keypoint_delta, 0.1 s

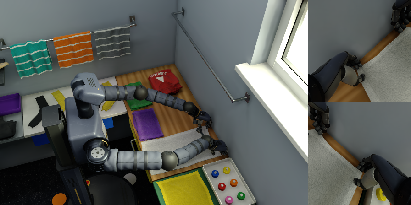R 370 1573 1077, 3 100 2, 90 -3 44, 31, tips 15 24 124, 21 70 125, 4 70 125, -12 71 122, -28 73 109. L 313 1574 1272, 4 100 0, -99 3 -15, 24, tips 15 -30 123, 21 -68 125, 4 -69 125, -12 -71 121, -28 -73 109. Base. Camera 2397, 0 73 69, 100 1 0

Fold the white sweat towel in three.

R501507500494499497502501501t500499500i500501500m500500500r500500500l500500500 L502506500488500499505501501t499507501i500497501m500498501r500500500l500500500 B500500500
